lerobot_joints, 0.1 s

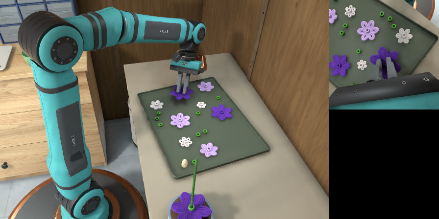R joints -23 1 112 -10 90 -21, 533 158 58, -29 -31 -91, -71 70 -1, 15. Camera 129 -660 785, 28 68 -67, 93 -38 -1
{"j1.pos": -22.9, "j2.pos": 1.0, "j3.pos": 111.7, "j4.pos": -9.8, "j5.pos": 90.1, "j6.pos": -20.5, "grip.pos": 13}

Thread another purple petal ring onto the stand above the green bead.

{"j1.pos": -19.9, "j2.pos": -2.7, "j3.pos": 111.3, "j4.pos": -11.0, "j5.pos": 93.7, "j6.pos": -24.0, "grip.pos": 13}
